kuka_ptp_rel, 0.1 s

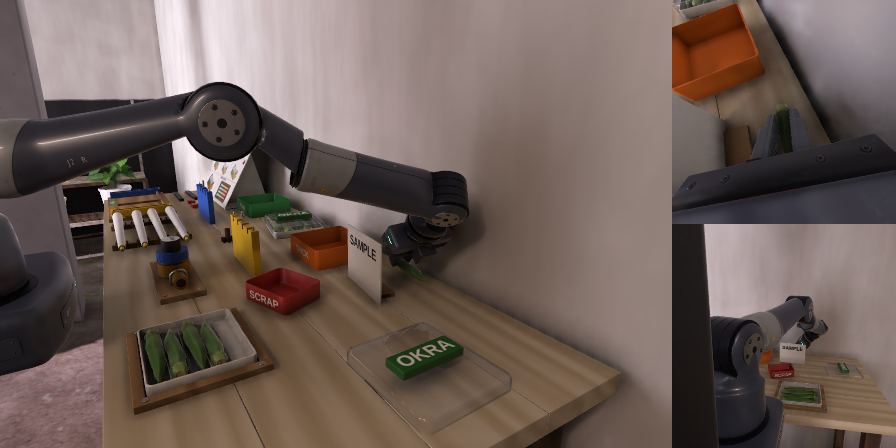R joints 19 87 19 46 82 68, 741 -70 38, 18 70 -69, 98 -16 9, 18. Torso joints 511. Base. Camera 264 -682 329, 46 85 -27, 88 -48 -2

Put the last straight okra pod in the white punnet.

PTP_REL {A1 0.63, A2 -3.90, A3 5.05, A4 0.37, A5 0.04, A6 -1.61}
GRIP(15.5)
